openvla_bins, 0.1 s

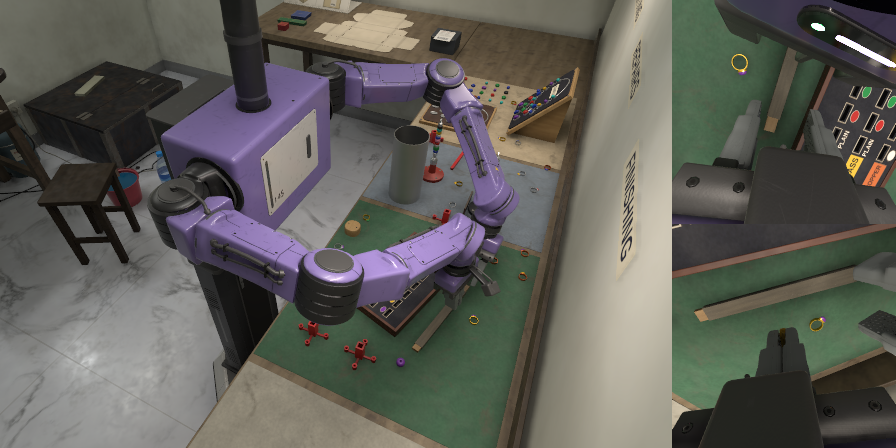R 265 173 1007, 11 71 69, 69 -56 46, 5. L 308 121 1070, -19 85 50, -84 -40 37, 45. Base. Camera 930, -1 -71 -70

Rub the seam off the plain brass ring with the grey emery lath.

128 131 132 125 126 128 0 128 132 132 129 131 128 123 128 128 128
